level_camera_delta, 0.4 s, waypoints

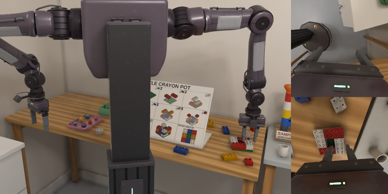R 496 613 1243, -1 100 0, 99 1 -16, 40. L -473 529 1202, 0 100 0, -70 0 71, 110. Base. Camera 663, 0 31 95, 100 -1 0

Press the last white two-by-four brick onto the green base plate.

R500500498500500500473 L500500500 B500500500
